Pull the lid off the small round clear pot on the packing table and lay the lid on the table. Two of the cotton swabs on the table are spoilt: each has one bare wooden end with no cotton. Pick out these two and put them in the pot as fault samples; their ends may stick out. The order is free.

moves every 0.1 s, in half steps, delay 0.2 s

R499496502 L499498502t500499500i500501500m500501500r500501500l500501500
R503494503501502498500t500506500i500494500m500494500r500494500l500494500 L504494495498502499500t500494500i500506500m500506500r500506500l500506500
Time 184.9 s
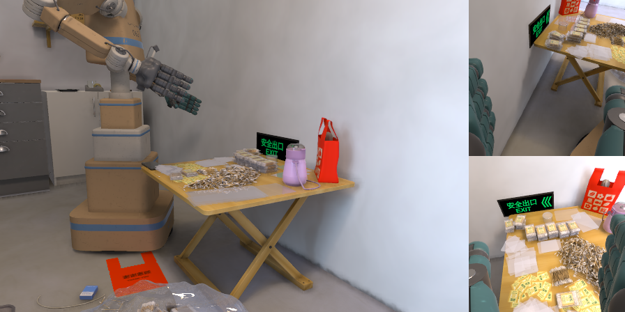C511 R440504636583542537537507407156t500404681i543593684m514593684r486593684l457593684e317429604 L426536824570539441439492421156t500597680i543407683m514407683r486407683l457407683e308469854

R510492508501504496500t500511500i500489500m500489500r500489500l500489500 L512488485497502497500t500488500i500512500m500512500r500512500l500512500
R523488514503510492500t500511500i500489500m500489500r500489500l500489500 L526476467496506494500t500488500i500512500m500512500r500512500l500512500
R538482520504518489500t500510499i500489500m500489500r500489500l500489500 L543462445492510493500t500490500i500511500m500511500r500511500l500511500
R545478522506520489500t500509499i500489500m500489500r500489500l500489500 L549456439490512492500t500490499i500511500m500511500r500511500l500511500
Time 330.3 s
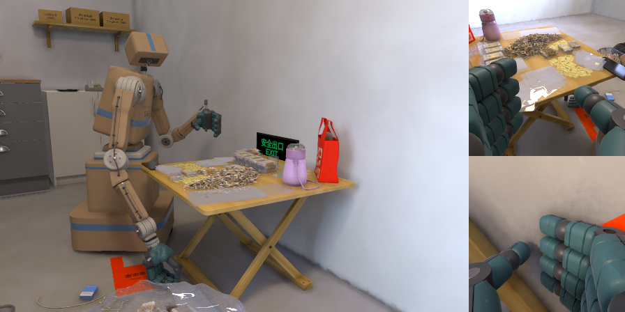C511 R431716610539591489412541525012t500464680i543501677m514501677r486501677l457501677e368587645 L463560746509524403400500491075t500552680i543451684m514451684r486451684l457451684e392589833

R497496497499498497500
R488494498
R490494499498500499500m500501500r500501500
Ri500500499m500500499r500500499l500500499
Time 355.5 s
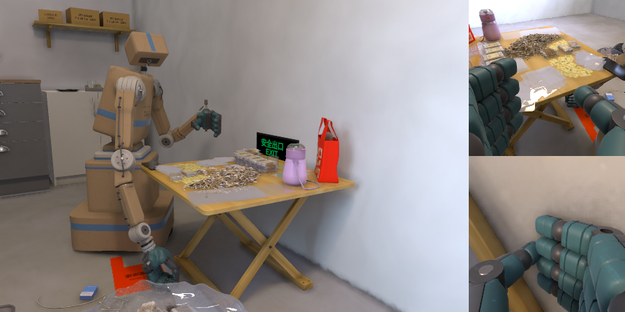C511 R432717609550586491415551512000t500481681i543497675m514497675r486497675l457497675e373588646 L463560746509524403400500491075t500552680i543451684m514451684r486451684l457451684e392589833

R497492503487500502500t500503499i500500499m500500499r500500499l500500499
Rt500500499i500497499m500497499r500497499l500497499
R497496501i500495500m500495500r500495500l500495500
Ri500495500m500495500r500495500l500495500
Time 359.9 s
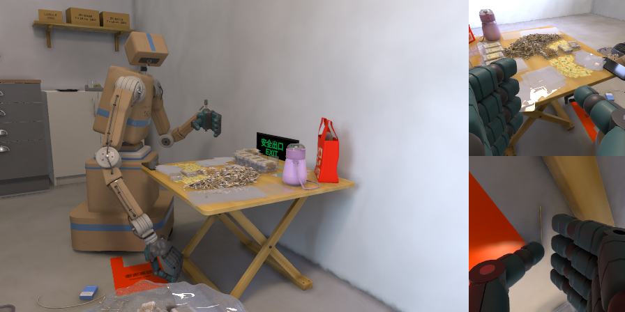C511 R433709610548587493587451488009t500483680i543518682m514518682r486518682l457518682e359584642 L463560746509524403400500491075t500552680i543451684m514451684r486451684l457451684e392589833

hold
hold
Rt500512496
hold
hold
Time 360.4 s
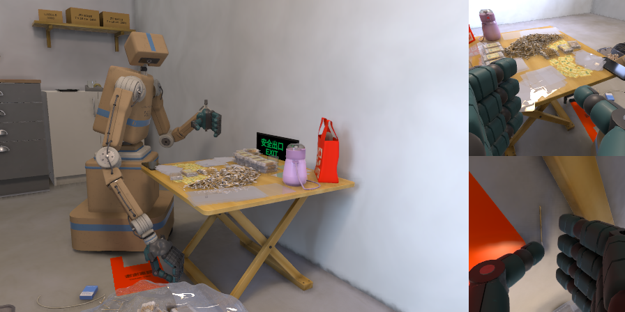C511 R433709610548587493587451488017t500483680i543526683m514526683r486526683l457526683e359584642 L463560746509524403400500491075t500552680i543451684m514451684r486451684l457451684e392589833

hold
hold
hold
hold
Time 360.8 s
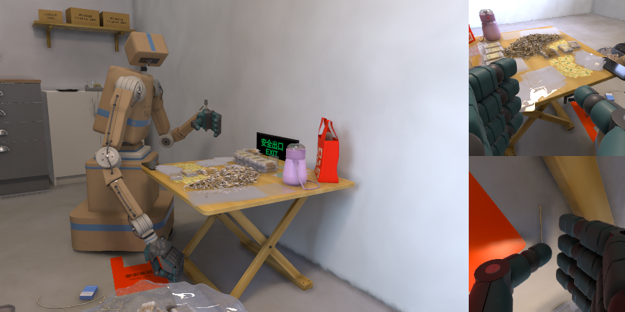C511 R433709610548587493587451488006t500494677i543526683m514526683r486526683l457526683e359584642 L463560746509524403400500491075t500552680i543451684m514451684r486451684l457451684e392589833

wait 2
Ri500508500m500508500r500508500l500508500
hold
Ri500508500m500508500r500508500l500508500
Ri500508500m500508500r500508500l500508500
Ri500507500m500507500r500507500l500507500
hold
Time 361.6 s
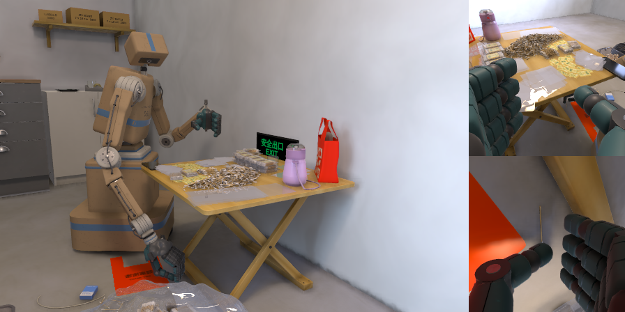C511 R433709610548587493587451488013t500494677i543533684m514533684r486533684l457533684e359584642 L463560746509524403400500491075t500552680i543451684m514451684r486451684l457451684e392589833

Ri500502500m500502500r500502500l500502500
hold
hold
Rt500512492
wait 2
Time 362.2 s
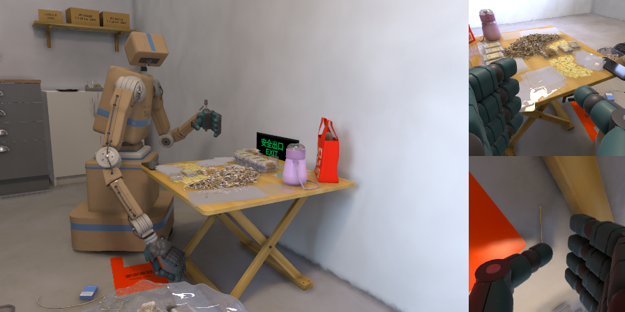C511 R433709610548587493587451488019t500494676i543540684m514540684r486540684l457540684e359584642 L463560746509524403400500491075t500552680i543451684m514451684r486451684l457451684e392589833

hold
hold
hold
hold
hold
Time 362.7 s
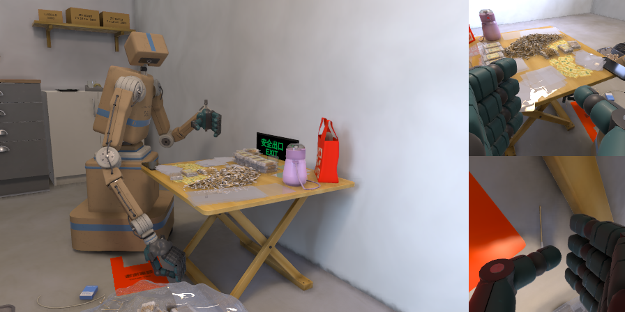C511 R433709610548587493587451488008t500506669i543540684m514540684r486540684l457540684e359584642 L463560746509524403400500491075t500552680i543451684m514451684r486451684l457451684e392589833

hold
R498510499501498498500
R496522501499496496500
R494526500499496496500
R494524498499496496500
R499520497
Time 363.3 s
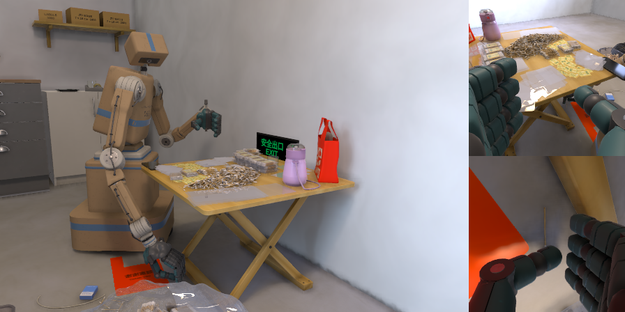C511 R432713610550586495586450489008t500506669i543540684m514540684r486540684l457540684e363586643 L463560746509524403400500491075t500552680i543451684m514451684r486451684l457451684e392589833

R499516497
R500508500498500499500
R500500500
hold
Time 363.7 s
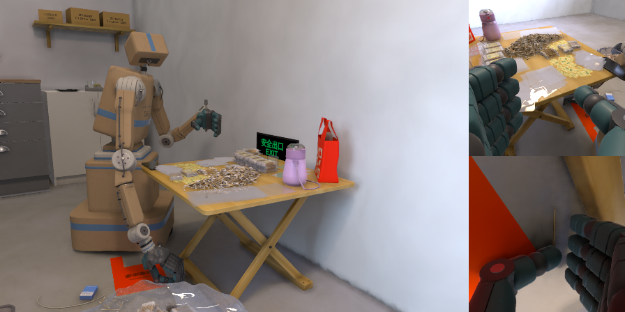C511 R432717610552585495585448491008t500506669i543540684m514540684r486540684l457540684e376587645 L463560746509524403400500491075t500552680i543451684m514451684r486451684l457451684e392589833

hold
hold
hold
R500496500
R502498501
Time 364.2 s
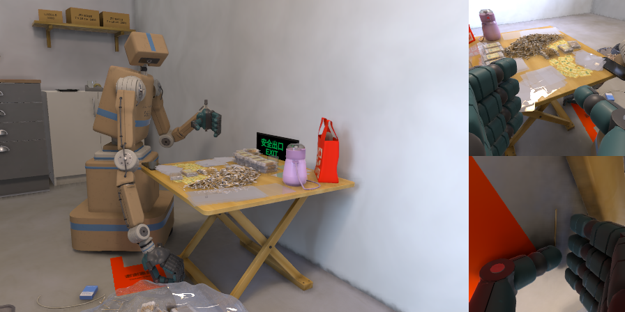C511 R432718610552585495585448491008t500506669i543540684m514540684r486540684l457540684e378587646 L463560746509524403400500491075t500552680i543451684m514451684r486451684l457451684e392589833

hold
hold
hold
R500496500e526498505
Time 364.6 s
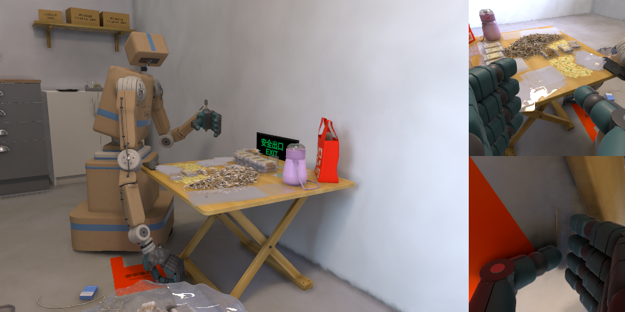C511 R432718610552585495585448491008t500506669i543540684m514540684r486540684l457540684e382587646 L463560746509524403400500491075t500552680i543451684m514451684r486451684l457451684e392589833

Re536498506
R499494502t500501500e504500501
R501494503
hold
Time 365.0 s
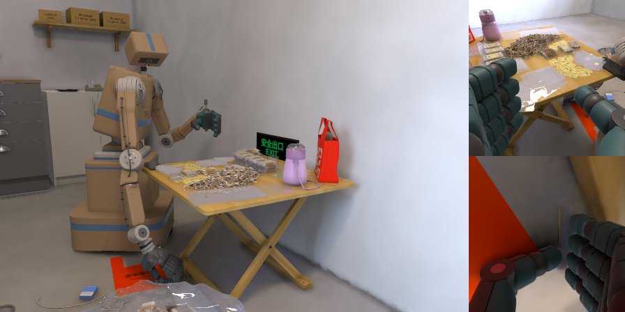C511 R432718610552585495585448491008t500506669i543540684m514540684r486540684l457540684e384587647 L463560746509524403400500491075t500552680i543451684m514451684r486451684l457451684e392589833

hold
hold
hold
hold
Re472504496 L497500501
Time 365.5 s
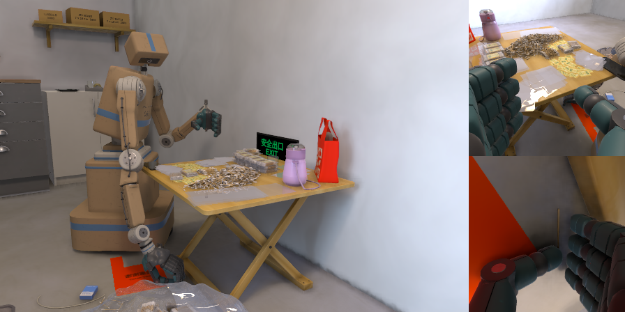C511 R432718610552585495585448491007t500507669i543540684m514540684r486540684l457540684e383587647 L464560746509524403400500491075t500552680i543451684m514451684r486451684l457451684e392589833

Re450508491 L497506501
Re448510490 L497510501
R504492501t500499500e456510491 L500510500
Re460510492 L500512500e506516500
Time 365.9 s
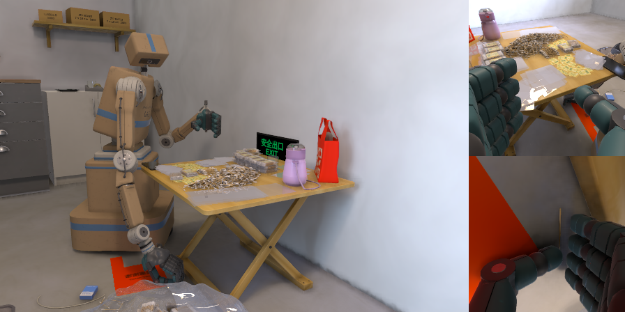C511 R432718609552586495585448491007t500507669i543540684m514540684r486540684l457540684e377588646 L463561746509524403400500491075t500552680i543451684m514451684r486451684l457451684e392590833

Re467510493 L499512502e506516502
Re473510493 L499512502e506514502
R499494502e480508495 L499508502e504512501
Re487506495 L497504501e504510499
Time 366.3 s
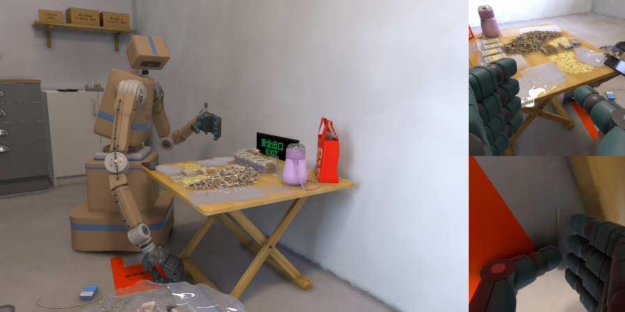C511 R432718610551586495585448491008t500506669i543540684m514540684r486540684l457540684e368590644 L463564746509524403400500491075t500552680i543451684m514451684r486451684l457451684e392593834

L497502501e504506499
hold
hold
hold
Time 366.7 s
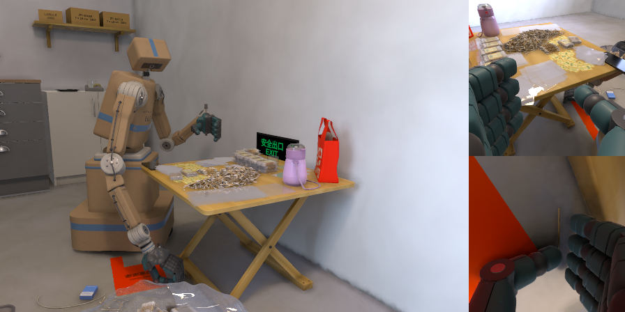C511 R432718610552585495585448491008t500506669i543540684m514540684r486540684l457540684e363592643 L463566746509524403400500491075t500552680i543451684m514451684r486451684l457451684e393596834

hold
R502496501500498500500
R504496499500494500500
R507494498500492500500
R506496500499494502500
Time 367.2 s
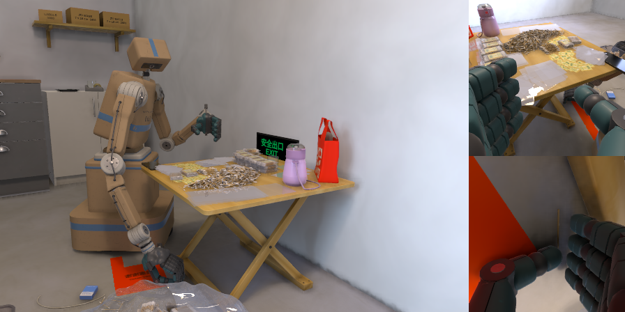C511 R432718610552585496585448493008t500506669i543540684m514540684r486540684l457540684e364592642 L463566746509524403400500491075t500552680i543451684m514451684r486451684l457451684e393596834

R502496501
R500496500
hold
hold
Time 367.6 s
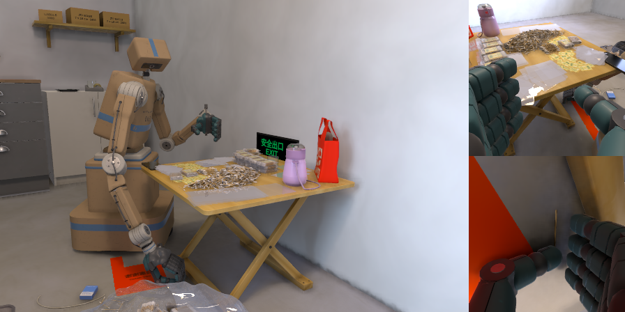C511 R433718610551586497586449495008t500506669i543540684m514540684r486540684l457540684e365591642 L463566746509524403400500491075t500552680i543451684m514451684r486451684l457451684e393596834

L499496502
hold
R500498500
hold
R499498502
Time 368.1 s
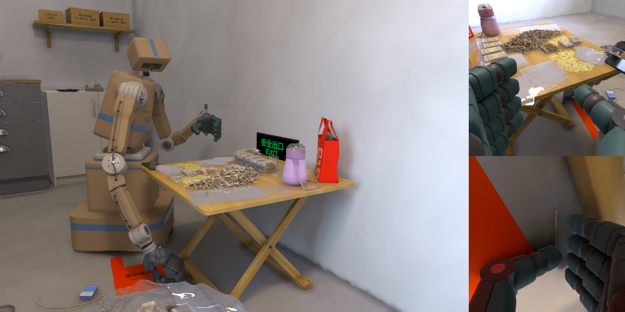C511 R433718609551586497586449495008t500506669i543540684m514540684r486540684l457540684e365591642 L463566746509524403400500491075t500552680i543451684m514451684r486451684l457451684e393596835

hold
R500498500
hold
R500496500t500500501
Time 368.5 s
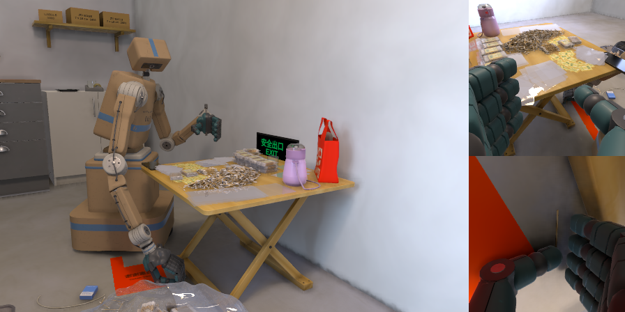C511 R433718610551586497586449495008t500506669i543540684m514540684r486540684l457540684e366592642 L463566746509524403400500491075t500552680i543451684m514451684r486451684l457451684e393596835

hold
Rt500501501
hold
hold
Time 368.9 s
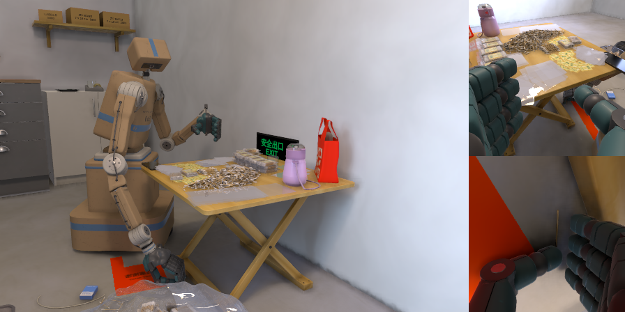C511 R433718609551586497586449495007t500507669i543540684m514540684r486540684l457540684e366592642 L463566746509524403400500491075t500552680i543451684m514451684r486451684l457451684e393596835

Rt500499501
hold
R502494501t500497501
Rt500497500
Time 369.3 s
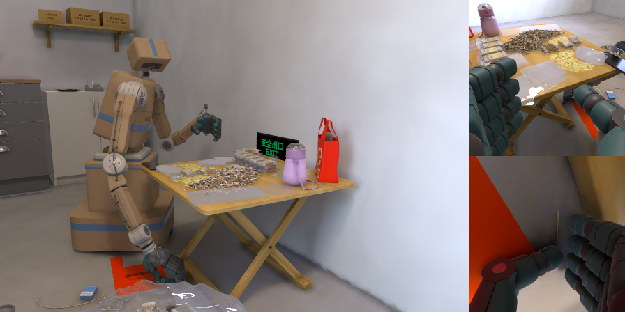C511 R433718609551586497586449495007t500507669i543540684m514540684r486540684l457540684e366592642 L463566746509524403400500491075t500552680i543451684m514451684r486451684l457451684e393596835

R502494501t500498500
Rt500499499
Rt500500499
Rt500501500
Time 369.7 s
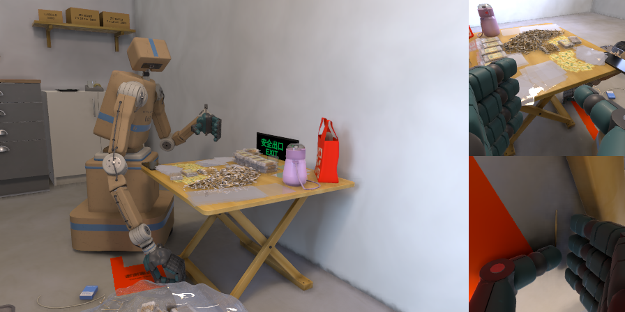C511 R433718610551586497586449495008t500505669i543540684m514540684r486540684l457540684e366592642 L463566746509524403400500491075t500552680i543451684m514451684r486451684l457451684e393596835

Rt500498502
hold
Rt500498502
Rt500497503
Rt500496503
Rt500496503
Rt500495503
Rt500494503
hold
hold
Rt500495503i500497500m500497500r500497500l500497500
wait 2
Ri500498500m500498500r500498500l500498500
Ri500498500m500498500r500498500l500498500
Ri500498500m500498500r500498500l500498500
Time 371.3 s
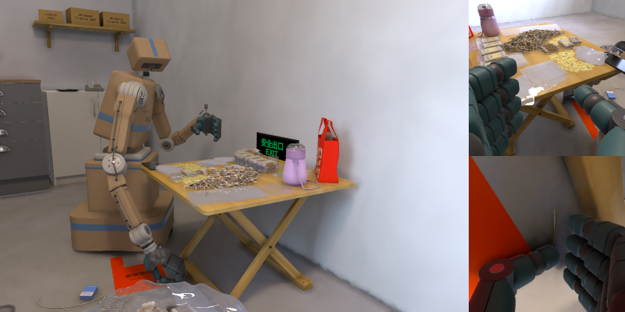C511 R434718609551586497586449495007t500503671i543536684m514536684r486536684l457536684e366591642 L463566746509524403400500491075t500552680i543451684m514451684r486451684l457451684e393596834

Ri500498500m500498500r500498500l500498500
Ri500498500m500498500r500498500l500498500
Ri500498500m500498500r500498500l500498500
Ri500498500m500498500r500498500l500498500
Ri500498500m500498500r500498500l500498500
Ri500498500m500498500r500498500l500498500
Ri500498500m500498500r500498500l500498500
R497498501499500502500i500498500m500498500r500498500l500498500
R497498501501500504500i500497500m500497500r500497500l500497500
R498498499501500504500
Ri500497500m500497500r500497500l500497500
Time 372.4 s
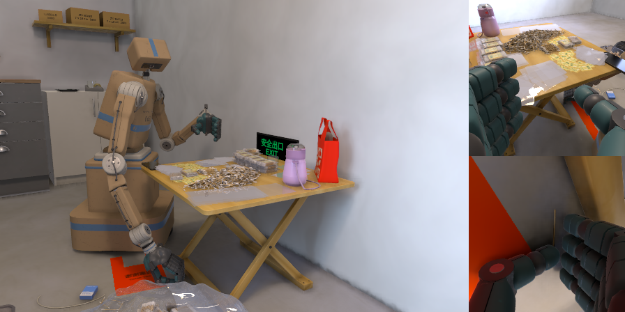C511 R434718609551586497586449495002t500503671i543531683m514531683r486531683l457531683e365591642 L463566746509524403400500491075t500552680i543451684m514451684r486451684l457451684e393596834

hold
hold
Ri500498501m500498501r500498501l500498501
Rt500495503
hold
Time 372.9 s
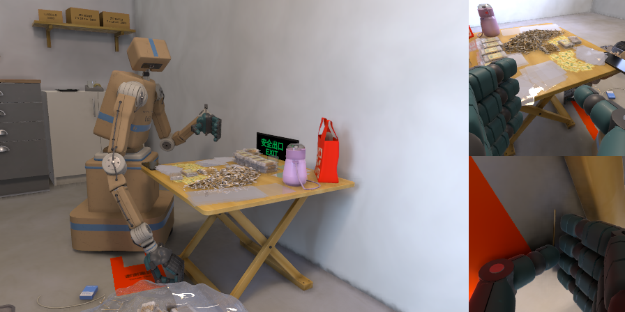C511 R434718609549587497587450495000t500503671i543527684m514527684r486527684l457527684e366591641 L463566746509524403400500491075t500552680i543451684m514451684r486451684l457451684e393596834

Ri500497500m500497500r500497500l500497500
R496498501
Ri500497500m500497500r500497500l500497500
Ri500497500m500497500r500497500l500497500
Rt500495503i500497500m500497500r500497500l500497500
Ri500497499m500497499r500497499l500497499
Ri500497499m500497499r500497499l500497499
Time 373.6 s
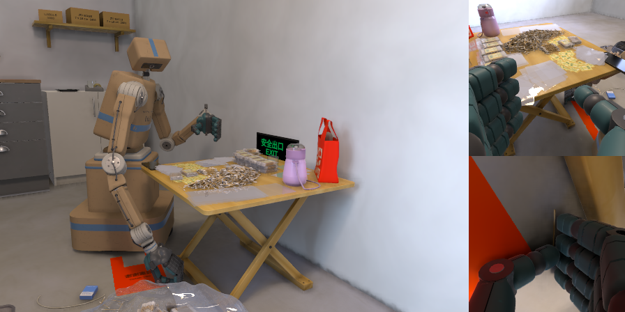C511 R434717609550587497587450495000t500503671i543522684m514522684r486522684l457522684e365591641 L463566746509524403400500491075t500552680i543451684m514451684r486451684l457451684e393596834

hold
Ri500498500m500498500r500498500l500498500
Ri500498500m500498500r500498500l500498500
hold
